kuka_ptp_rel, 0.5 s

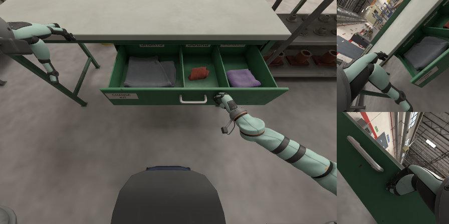R joints 17 63 -29 120 -33 -28 100, 536 -232 75, 63 25 -74, 69 27 68, 0, tips 13 34 104, 18 42 105, 4 36 103. L joints 61 79 -4 135 115 -125 103, 490 266 336, 9 0 -100, -100 -2 -9, 81, tips 13 31 89, 18 -110 90, 3 -110 91. Torso joints 96. Base. Head 0 45. Camera 244 0 549, 42 0 -91, 0 -100 0

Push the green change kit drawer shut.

R: PTP_REL {A1 7.80, A2 -5.31, A3 -2.26, A4 -6.53, A5 5.37, A6 -5.03, A7 -2.99}
